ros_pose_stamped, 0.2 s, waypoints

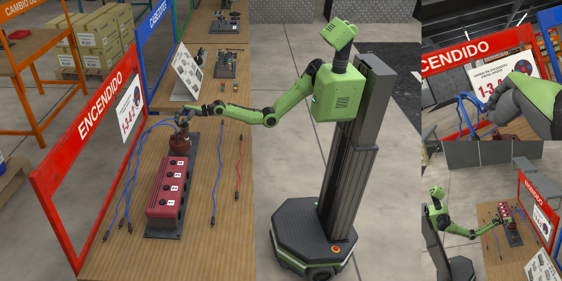R 795 -97 233, 72 53 -45, 69 -63 35, 9, tips 15 32 125, 20 56 126, 4 57 125, -12 54 121. Base. Camera 679 1340 1149, -3 -81 -59, -100 6 -3
pose: {position: {x: 0.7949, y: -0.0965, z: 0.2331}, orientation: {x: -0.738, y: -0.424, z: -0.522, w: 0.061}}
gripper: {position: 0.0094}
thumb: {thumb_x: 0.0150, thumb_y: 0.0324, thumb_z: 0.1246}
index: {index_x: 0.0201, index_y: 0.0564, index_z: 0.1263}
middle: {middle_x: 0.0037, middle_y: 0.0573, middle_z: 0.1254}
ring: {ring_x: -0.0120, ring_y: 0.0537, ring_z: 0.1214}
base: {forward: 0.0000, left: 0.0000, turn_left: 0.000}

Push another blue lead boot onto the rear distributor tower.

pose: {position: {x: 0.8030, y: -0.0985, z: 0.2332}, orientation: {x: -0.721, y: -0.383, z: -0.571, w: 0.091}}
gripper: {position: 0.0000}
thumb: {thumb_x: 0.0140, thumb_y: 0.0654, thumb_z: 0.1097}
index: {index_x: 0.0193, index_y: 0.0340, index_z: 0.1162}
middle: {middle_x: 0.0042, middle_y: 0.0512, middle_z: 0.1229}
ring: {ring_x: -0.0115, ring_y: 0.0481, ring_z: 0.1190}
base: {forward: 0.0002, left: 0.0000, turn_left: 0.000}
